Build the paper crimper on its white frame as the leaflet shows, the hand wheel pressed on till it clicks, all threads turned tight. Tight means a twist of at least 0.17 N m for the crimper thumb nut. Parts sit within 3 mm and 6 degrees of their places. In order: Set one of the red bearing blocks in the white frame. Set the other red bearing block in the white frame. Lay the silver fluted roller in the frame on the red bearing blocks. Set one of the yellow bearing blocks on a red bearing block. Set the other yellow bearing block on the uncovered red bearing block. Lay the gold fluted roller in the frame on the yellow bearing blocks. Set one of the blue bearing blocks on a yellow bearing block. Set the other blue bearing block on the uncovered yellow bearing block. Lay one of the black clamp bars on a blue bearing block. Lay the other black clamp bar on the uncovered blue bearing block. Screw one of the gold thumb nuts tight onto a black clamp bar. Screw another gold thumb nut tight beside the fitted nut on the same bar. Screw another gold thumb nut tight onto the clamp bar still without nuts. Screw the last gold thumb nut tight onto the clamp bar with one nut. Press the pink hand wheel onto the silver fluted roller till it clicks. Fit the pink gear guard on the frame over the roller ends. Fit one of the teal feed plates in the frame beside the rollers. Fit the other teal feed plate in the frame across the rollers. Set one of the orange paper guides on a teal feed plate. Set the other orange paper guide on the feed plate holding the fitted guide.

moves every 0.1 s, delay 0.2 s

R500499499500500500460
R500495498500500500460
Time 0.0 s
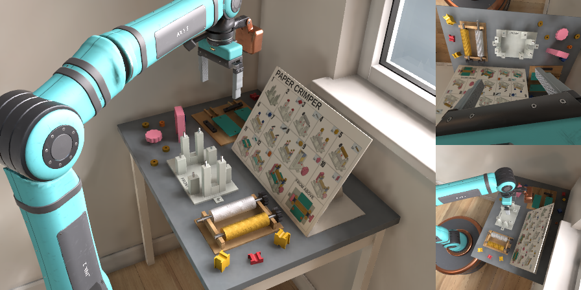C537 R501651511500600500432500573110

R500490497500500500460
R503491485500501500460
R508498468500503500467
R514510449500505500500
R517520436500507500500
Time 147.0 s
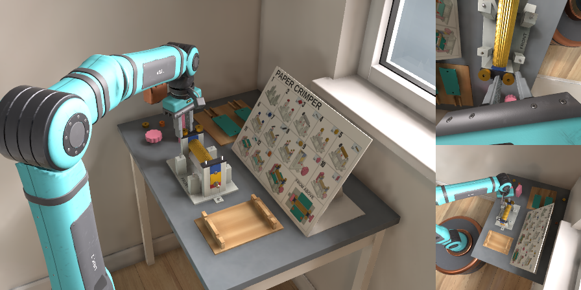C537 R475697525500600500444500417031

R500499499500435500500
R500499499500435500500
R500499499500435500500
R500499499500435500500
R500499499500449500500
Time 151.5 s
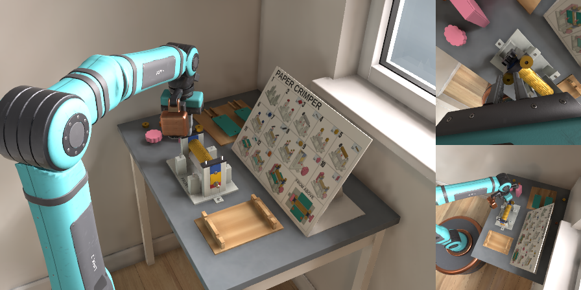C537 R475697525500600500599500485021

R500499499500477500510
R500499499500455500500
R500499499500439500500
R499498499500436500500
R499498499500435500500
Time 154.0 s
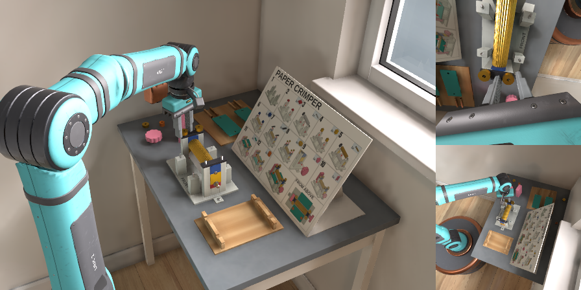C537 R475697525500600499442499419031

R500499499500436500500
R499499499500435500500
R499498499500435500500
R500498499500435500500
R500498499500450500500
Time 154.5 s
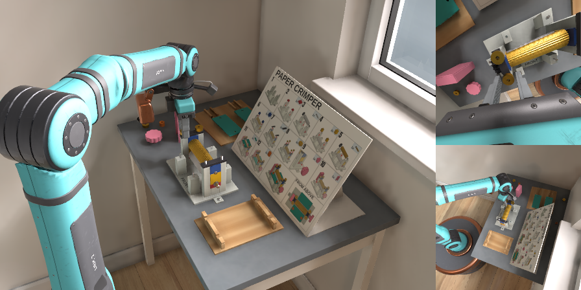C537 R475697526500600500547500412031

R500499499500471500500
hold
hold
hold
R500499499500504500469
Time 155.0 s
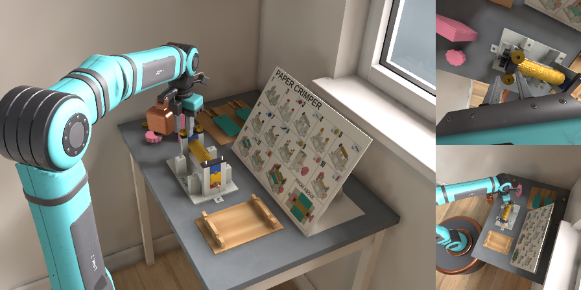C537 R475697526500600500587500450031

R500499499500523500500
R500499499500545500500
R500499499500561500500
R500499499500566500500
R500499499500566500500
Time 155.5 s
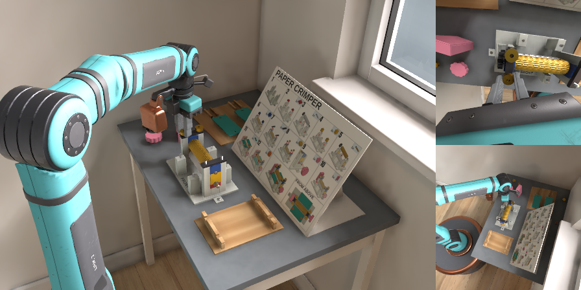C537 R475697526500600500565500424023

R500499499500566500500
R500499499500566500500
R500499499500567500500
R500499499500567500500
R500499499500566500500
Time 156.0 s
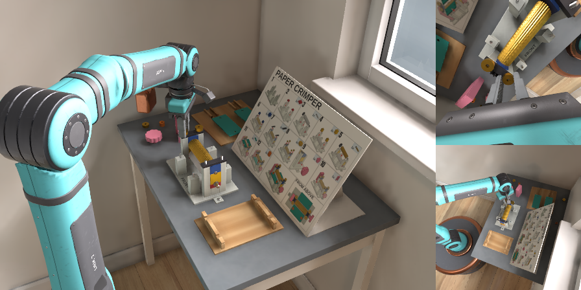C537 R475697525500600500468500405023

R500499499500566500500
R500499499500566500500
R500499499500566500500
R500499499500566500500
R500499499500567500500
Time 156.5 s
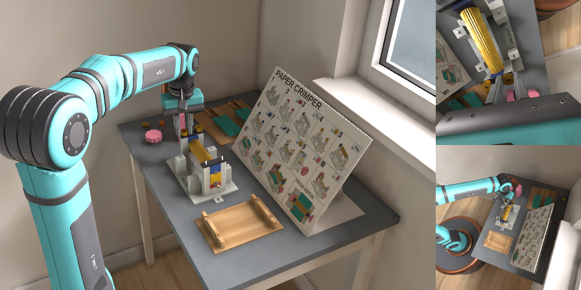C537 R475697525500600500401500489023

R500499499500567500500
R500499499500566500500
R500499499500566500500
R500499499500566500500
R500499499500567500500
